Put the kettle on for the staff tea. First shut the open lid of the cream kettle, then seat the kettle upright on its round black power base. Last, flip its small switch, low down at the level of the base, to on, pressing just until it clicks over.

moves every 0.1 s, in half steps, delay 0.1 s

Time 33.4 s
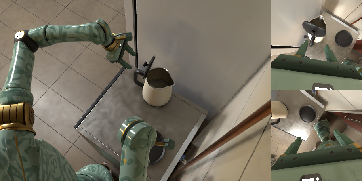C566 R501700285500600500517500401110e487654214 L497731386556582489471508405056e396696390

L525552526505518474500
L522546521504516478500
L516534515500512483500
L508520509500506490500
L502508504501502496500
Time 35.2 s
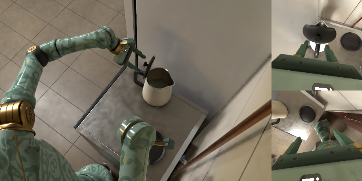C566 R501700285500600500517500401110e487654214 L508744389569570482459517411056e399716386

L546502475
L540504477
L534504481
L526506485500500503500
L506512495502498511500
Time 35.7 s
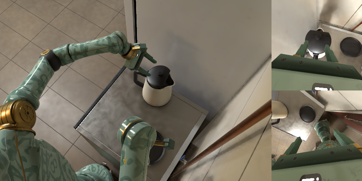C566 R501700285500600500517500401110e487654214 L519745384569570481458517411056e411721383

L486516505503498520500
L470520513504498528500
L464524515503498532500
L462526517505496534500
L464526518506496535500
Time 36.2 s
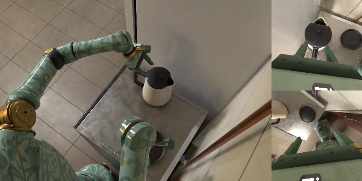C566 R501700285500600500517500401110e487654214 L514751386551584484457509410056e415718384

L464524515503498535500
L466520515503498532500
L473516512504498525500
L481510506504498518500
L489504502
